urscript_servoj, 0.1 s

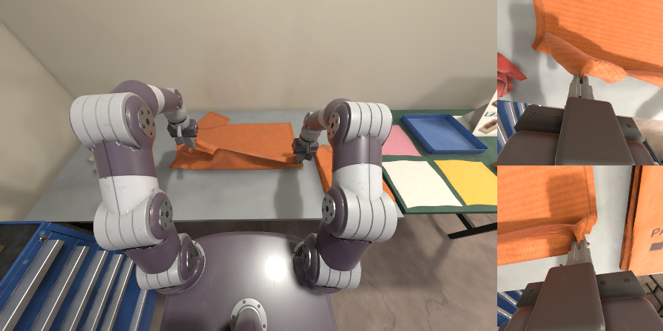R joints 6 23 27 85 0 45 -7, 481 -235 895, 0 0 -100, 2 -100 0, 4. L joints 7 18 16 88 1 52 -7, 495 241 988, 10 0 -99, 2 -100 0, 4. Torso joints 639. Base. Head 0 54. Camera 16 0 1505, 58 0 -81, 0 -100 0
servoj([0.1091, 0.3954, 0.4731, 1.4824, -0.0003, 0.7881, -0.1261]) # right
rq_move(245) # right
servoj([0.1276, 0.3133, 0.2800, 1.5385, 0.0191, 0.9074, -0.1231]) # left
rq_move(244) # left
set_torso([0.639])
set_base([0.000, 0.000, 0.0000])
set_head([-0.0017, 0.9488])

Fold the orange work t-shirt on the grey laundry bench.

servoj([0.1146, 0.3452, 0.4921, 1.5380, -0.0025, 0.7669, -0.1306]) # right
rq_move(254) # right
servoj([0.1356, 0.2246, 0.2976, 1.6305, 0.0153, 0.9135, -0.1290]) # left
rq_move(255) # left
